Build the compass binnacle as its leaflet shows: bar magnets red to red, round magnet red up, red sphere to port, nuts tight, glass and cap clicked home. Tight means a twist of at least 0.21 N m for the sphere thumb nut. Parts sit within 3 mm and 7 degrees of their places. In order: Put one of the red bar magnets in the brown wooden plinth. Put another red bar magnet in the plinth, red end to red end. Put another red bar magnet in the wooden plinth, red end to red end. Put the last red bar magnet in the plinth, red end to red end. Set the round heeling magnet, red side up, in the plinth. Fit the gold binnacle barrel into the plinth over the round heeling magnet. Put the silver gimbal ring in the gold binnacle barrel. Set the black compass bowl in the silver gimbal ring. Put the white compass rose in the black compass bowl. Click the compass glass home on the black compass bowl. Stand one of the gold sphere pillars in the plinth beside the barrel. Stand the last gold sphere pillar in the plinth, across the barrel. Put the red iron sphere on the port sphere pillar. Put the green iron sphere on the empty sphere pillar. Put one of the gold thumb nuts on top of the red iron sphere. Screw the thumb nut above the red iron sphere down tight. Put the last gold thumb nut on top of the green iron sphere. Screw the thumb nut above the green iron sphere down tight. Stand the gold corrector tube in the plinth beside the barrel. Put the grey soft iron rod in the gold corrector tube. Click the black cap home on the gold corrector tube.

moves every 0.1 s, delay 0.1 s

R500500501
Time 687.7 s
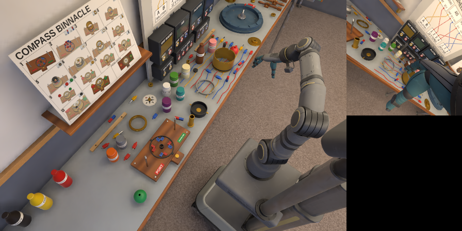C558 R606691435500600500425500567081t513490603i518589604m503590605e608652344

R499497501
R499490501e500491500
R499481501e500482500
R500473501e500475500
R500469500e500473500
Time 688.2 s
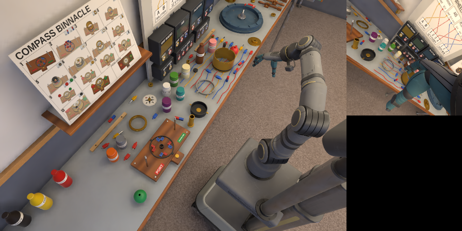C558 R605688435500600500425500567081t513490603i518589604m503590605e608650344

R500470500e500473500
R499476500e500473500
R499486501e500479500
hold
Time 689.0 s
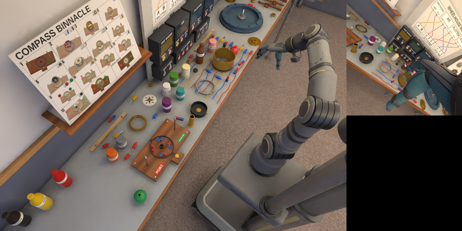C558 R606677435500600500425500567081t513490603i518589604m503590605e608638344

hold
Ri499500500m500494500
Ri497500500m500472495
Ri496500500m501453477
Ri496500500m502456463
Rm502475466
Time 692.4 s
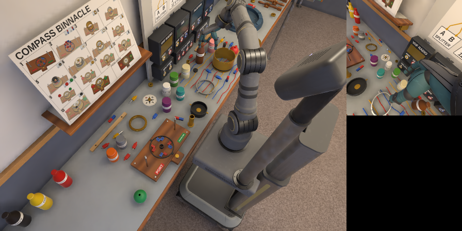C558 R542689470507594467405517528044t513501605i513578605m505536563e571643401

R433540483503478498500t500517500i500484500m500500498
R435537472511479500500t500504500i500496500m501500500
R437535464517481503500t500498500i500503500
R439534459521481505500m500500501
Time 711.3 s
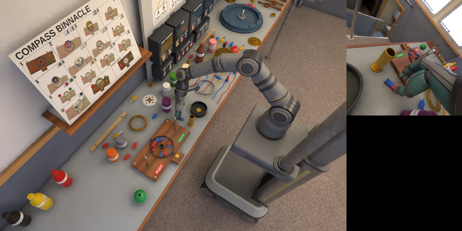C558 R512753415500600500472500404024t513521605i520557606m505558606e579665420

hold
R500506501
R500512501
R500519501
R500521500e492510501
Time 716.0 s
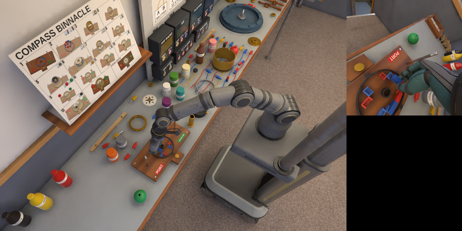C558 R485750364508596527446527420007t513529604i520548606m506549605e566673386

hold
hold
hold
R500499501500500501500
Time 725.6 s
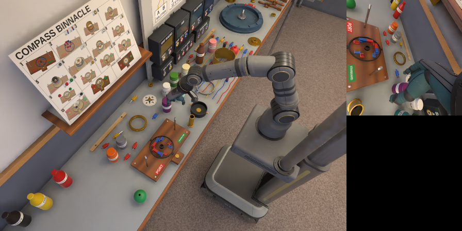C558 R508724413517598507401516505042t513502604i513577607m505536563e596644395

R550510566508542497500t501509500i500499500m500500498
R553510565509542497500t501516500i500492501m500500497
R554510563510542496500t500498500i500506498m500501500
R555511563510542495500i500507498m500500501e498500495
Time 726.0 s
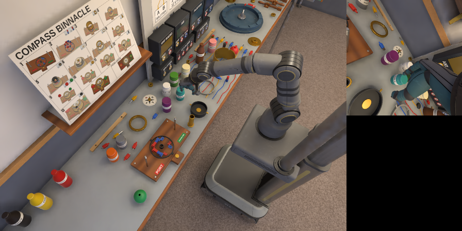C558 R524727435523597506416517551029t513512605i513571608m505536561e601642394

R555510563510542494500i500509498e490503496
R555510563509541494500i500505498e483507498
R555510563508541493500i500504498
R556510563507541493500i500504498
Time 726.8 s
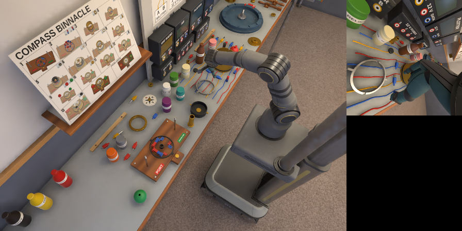C558 R560734474534594492492511599037t513507605i513577607m505537562e591647396

R569505551507534511500t500493500i500507498m500500501
R571505547508533514500t499487500i499512497
R570508544510531516500
R567514541512529515500i500507498
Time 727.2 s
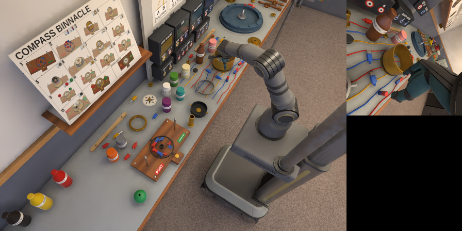C558 R581736490518598488530506595037t513506605i513575607m505536562e589649404

R558525535511524513500i500505498
R546536527510519510500i500504498
R531541518507513506500t500506500i500503499
R518540510505508503500t501513500i500496500m500500498
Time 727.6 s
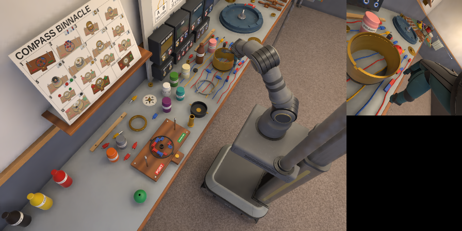C558 R599744501502600497553502585042t512502604i513577607m505537562e588653413

R508529505t501518499i500490501m500500497
Ri501490500
Rt500489500i500510497m500500502
Ri499514497
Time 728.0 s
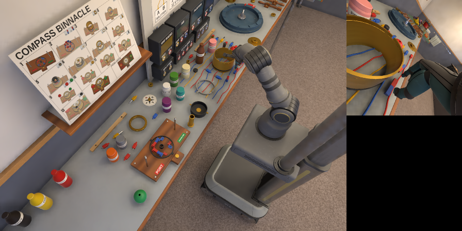C558 R602753503500600500558500582019t513518604i513564608m505537559e584658418

Rt499503501i499497498
Rt500509500i500490498
Rt500504500i500495498
R500501500t500492499i500508498
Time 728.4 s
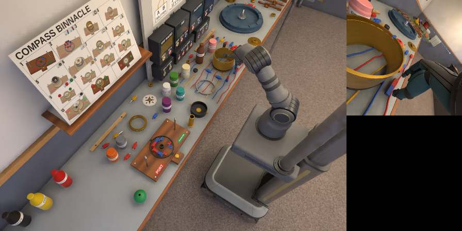C558 R602753503500600500557500582023t513515605i513563607m505537562e584659418

R500506500t500487499i500513499
R500512500
R500517500
R500520500
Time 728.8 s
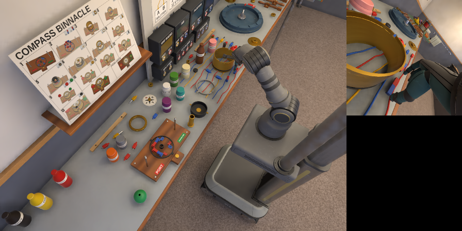C558 R602755503500600500557500582040t513503604i513576605m505537562e584659419

R500520501500499501500
R500517500
R500511500
R500505500500500500500
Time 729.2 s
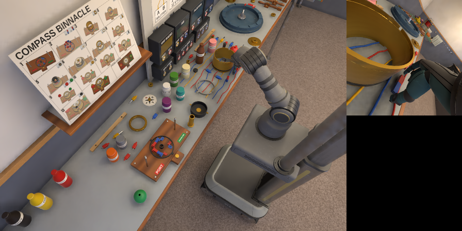C558 R602762503500600500557500582042t513502604i513576605m505537562e582663421

hold
hold
hold
Rt500507500i500494500
hold
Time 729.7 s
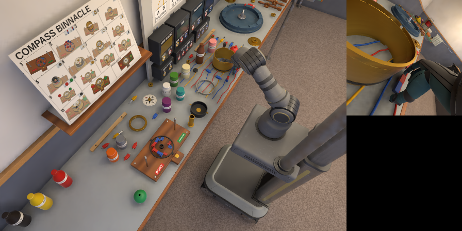C558 R602762503500600500557500582041t513502604i513576605m505537562e581664422

Rt500507500
Rt500505500i500495500
Rt500504500i500495500
Rt500499500i500499500
Rt500505500i500494500m500500499
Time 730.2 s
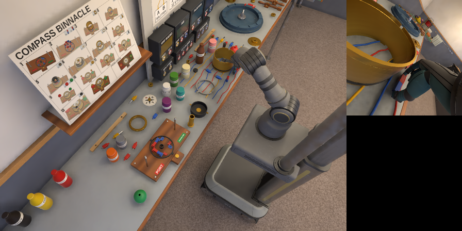C558 R602762503500600500557500582032t513509604i513570605m505537562e581664422

Rt501512499i501488499m500500497
Rt501517498i501483498
Rm500500497
R500494500t501518497i502483497m500500497
R500484500
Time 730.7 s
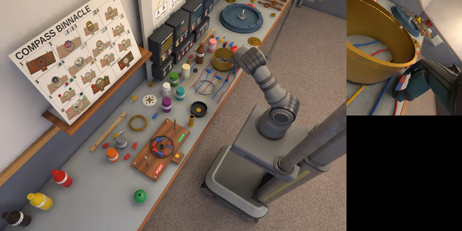C558 R602762503500600500557500582029t513510604i512568605m505537559e581664422

R500469500m500500497
R499456500
R494446497499497499500
R488438493498493498500m500500498
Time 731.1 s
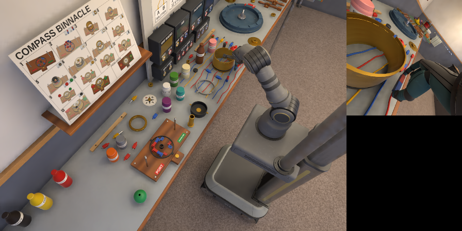C558 R602752503500600500557500582029t513511604i513568605m505537556e584659419

R475440486498486497500
R460449477497479495500
R446466469496472493500m500501498
R436483464496467492500
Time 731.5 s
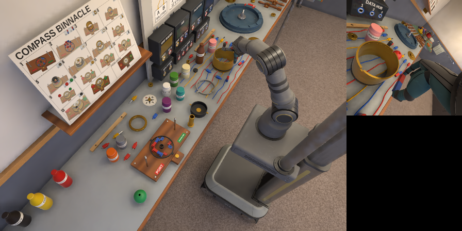C558 R593734498503600498542500591029t513511604i513568605m505537554e591649408

R432496461496464491500
R430502460497463491500
R430504458498463491500
R431503456499462491500
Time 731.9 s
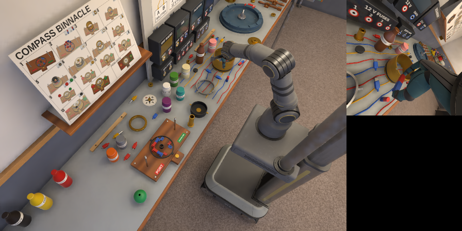C558 R571732486515599498504501600029t513511604i513568605m505538553e595645399

R433500453499462492500
R436496450499461492500
R439492447499461492500
R442489444498461493500
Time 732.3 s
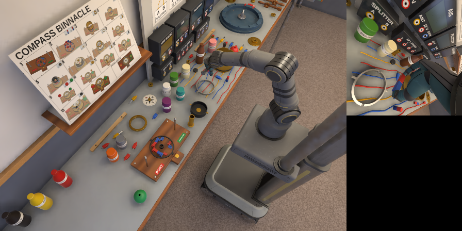C558 R550732470524597506462504592029t513511604i513568605m505538553e596644395

R445486442498460493500
R446484440499460493500
R448483440500460492500
R448483440501461492500
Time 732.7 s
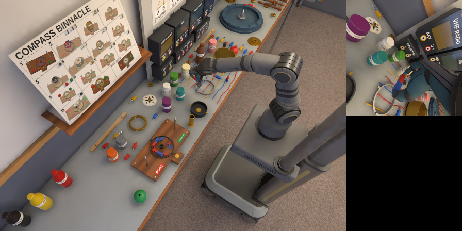C558 R532727452527595516426509567029t513511604i513568605m505538553e599643392

R449484439501461493500
R451485438502460494500
R455487435501459495500
R461490431501458497500
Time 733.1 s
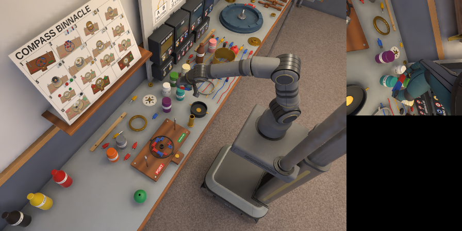C558 R516722432525592530406516529029t513511604i513568605m505538553e599643391

R468494428500457499500
R475498426498457501500
R481502424496457502500
R485505423494457503500t502517497
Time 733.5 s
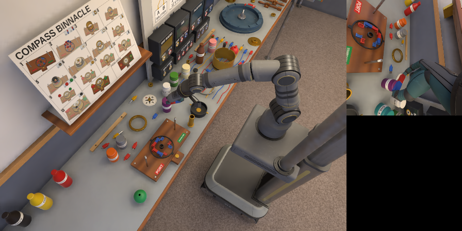C558 R505721408510592539403518482029t513511604i513568605m505538553e598643390

R488509424493457503500
R490513425492458502500
R491523431493461501500
R492537439493466500500
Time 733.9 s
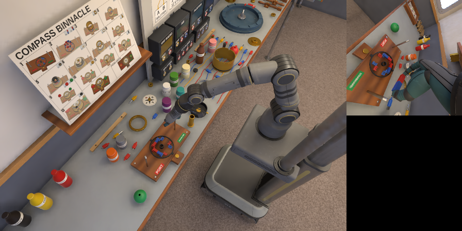C558 R500724383490594533422513439029t513511604i513568605m505538553e596644391

R494550453494473500500
R496557468495482500500
R498557482497489500500
R499551491
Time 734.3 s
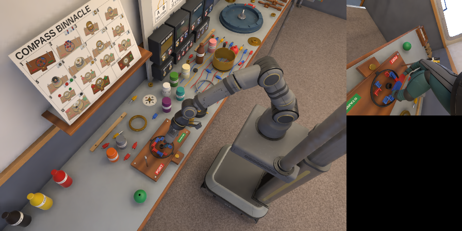C558 R498739368482596523443510418029t514511604i513568605m505538553e586650395

R500538497
R501522499
R501510501
hold
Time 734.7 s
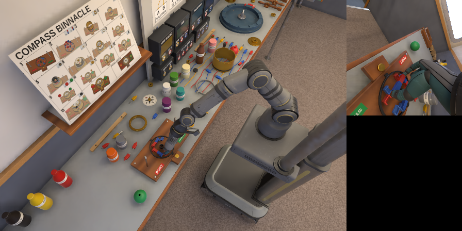C558 R498751366482596522446509416029t514511604i513568605m505538553e579656397

hold
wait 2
R500501501
R499504501499500499500
R499506502499499499500
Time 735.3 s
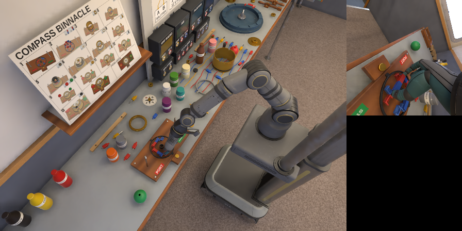C558 R498752366482596522446509416029t514511604i513568605m505538553e578657397

R499506502
R499505502
R499504501
R499503499
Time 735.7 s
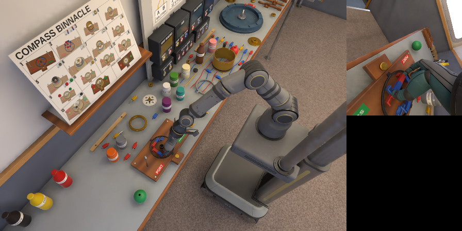C558 R497754366482596521447509416029t514511604i513568605m505538553e577658398

R499502499497500501500
R500502500494500504500
R502501501492500505500
R503500500
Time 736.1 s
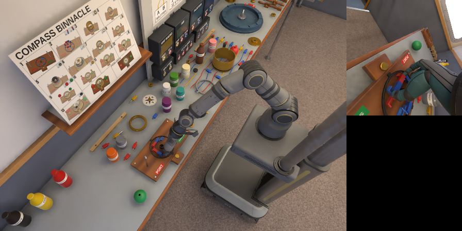C558 R497755366481596519447506416030t514510604i513567605m505538553e576659400

R503500500496500501500
R501499500496500496500
R500500501494500492500
R498500502492500488500
